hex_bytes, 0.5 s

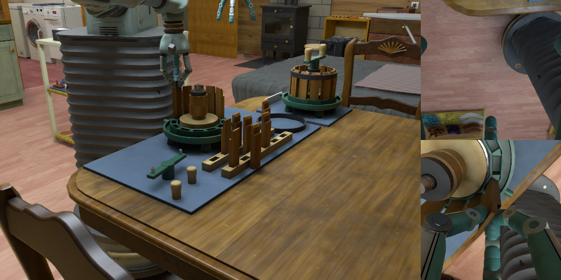R -108 292 1217, 1 100 -1, -87 1 49, 2, tips 0 -12 146, 5 5 146, -5 5 144. L 97 142 1691, 0 100 0, -20 0 -98, 142, tips 0 82 147, 71 -41 147, -71 -41 147. Base. Camera 1186, 0 37 93, 100 1 0

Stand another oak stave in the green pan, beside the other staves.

7F88058FF8157E8803BBF8008008008008008008008008007FD8047FE800800800000800800800800800800800800800800800800
